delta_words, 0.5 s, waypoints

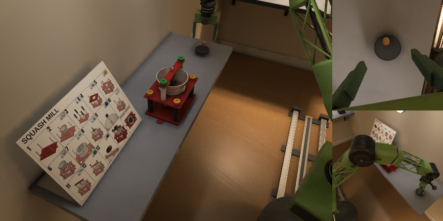R 211 753 1282, 0 100 -1, 97 0 -24, 96. Base. Camera 855, 1 72 70, 100 -1 0

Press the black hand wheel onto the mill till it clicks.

R down 40 near 1 tipaway 1
